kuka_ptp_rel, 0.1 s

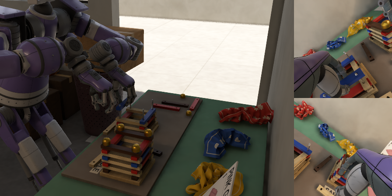R joints 107 64 -89 139 48 -81 79, 427 -173 187, 0 0 -100, 100 0 0, 28, tips 15 25 124, 23 68 126, 6 69 126, -10 40 66. L joints 85 28 -79 129 29 -104 87, 415 14 131, 0 1 -100, -100 0 0, 15, tips 16 -33 124, 24 -62 125, 7 -62 125, -10 -43 56. Torso joints 445. Base. Camera 922 -1007 634, -34 85 -39, 93 37 1

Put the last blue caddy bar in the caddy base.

R: GRIP(28.1)
L: GRIP(0.3)
